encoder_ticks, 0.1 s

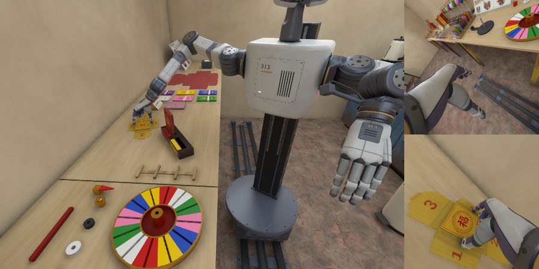R joints 68 117 -103 112 41 -28 74, 305 -642 18, 9 1 -100, 73 -68 6, 56, tips 16 -1 125, 15 96 126, 6 45 62, -10 43 56, -22 42 51. L joints 64 73 -49 140 64 -88 61, 430 259 191, 0 -1 -100, -100 0 0, 96, tips 15 12 123, 21 -104 125, 4 -106 125, -12 -107 121, -28 -103 103. Torso joints 615. Base. Camera 869 190 525, -68 -50 -54, -58 82 -4
2821,3383,879,3318,2512,1727,2896,56,16,-1,125,15,96,126,6,45,62,-10,43,56,-22,42,51,2775,2878,1489,3639,2780,1044,2743,96,15,12,123,21,-104,125,4,-106,125,-12,-107,121,-28,-103,103,615,0,0,2048

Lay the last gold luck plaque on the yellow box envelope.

2831,3384,865,3318,2493,1729,2907,63,16,-7,124,15,96,126,6,45,63,-10,43,56,-21,41,52,2777,2876,1489,3639,2780,1041,2743,96,15,12,123,21,-106,124,4,-106,125,-12,-107,121,-28,-106,102,615,0,0,2048
